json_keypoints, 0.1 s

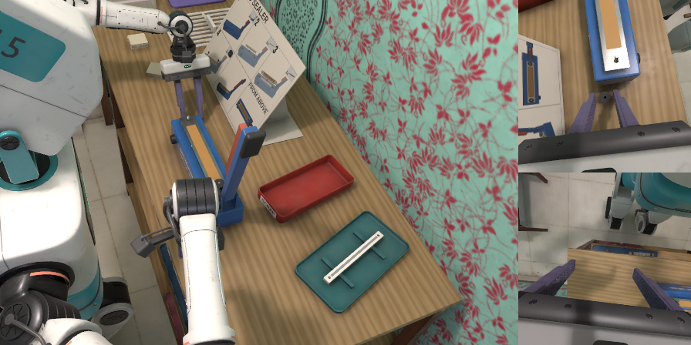R 298 -194 206, 0 0 -100, 0 100 0, 128. L 462 402 38, 1 -37 -93, -100 -4 0, 38. Base. Camera 183 -594 1028, 30 57 -76, 93 -36 10
{"right": {"points": [298.3, -194.7, 326.1, 298.2, -268.5, 205.9, 298.3, -120.5, 206.2]}, "left": {"points": [460.5, 447.0, 149.2, 433.2, 401.2, 37.8, 491.3, 403.3, 37.9]}, "base": [0.0, 0.0, 0.000]}

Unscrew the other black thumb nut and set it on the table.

{"right": {"points": [298.1, -194.8, 326.1, 298.2, -268.6, 205.9, 298.2, -120.6, 206.3]}, "left": {"points": [460.4, 443.1, 195.2, 433.0, 397.3, 83.9, 491.1, 399.3, 83.9]}, "base": [0.1, 0.0, 0.000]}
